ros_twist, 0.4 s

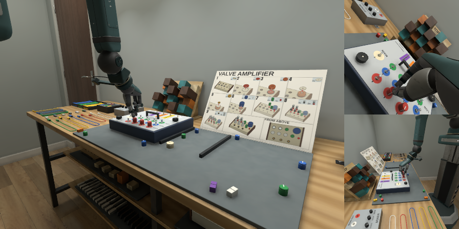R 563 -83 99, 7 -1 -100, 98 -19 8, 0, tips 15 40 124, 16 56 125, 6 44 74. Base. Camera -104 -406 266, 94 23 -23, 24 -97 -1

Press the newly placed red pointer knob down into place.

twist: {linear: {x: -0.001, y: 0.000, z: -0.026}, angular: {x: 0.00, y: -0.01, z: 0.00}}
gripper: {position: 0.000}
thumb: {thumb_x: 0.003, thumb_y: 0.014, thumb_z: -0.004}
index: {index_x: 0.003, index_y: -0.013, index_z: -0.004}
middle: {middle_x: 0.000, middle_y: 0.000, middle_z: 0.000}
cmd_vel: {linear: {x: 0.000, y: 0.000}, angular: {z: 0.000}}
